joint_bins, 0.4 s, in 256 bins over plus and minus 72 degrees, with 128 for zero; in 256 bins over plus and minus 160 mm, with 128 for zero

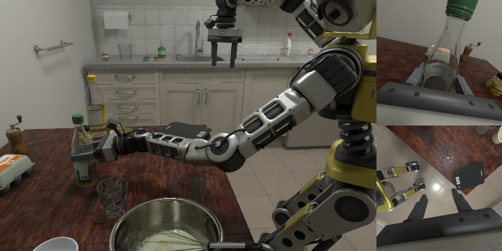R joints 136 -1 -115 75 -40 83 150, 409 54 1120, 1 0 -100, 100 4 1, 60. L joints 41 33 -33 54 -37 -40 -92, 678 495 872, 79 59 -18, 60 -80 0, 64. Torso joints 385. Camera -11 911 1261, 51 -77 -38, -83 -56 1

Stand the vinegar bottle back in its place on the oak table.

128 128 128 128 128 128 128 138 128 128 128 127 126 129 130 209 128
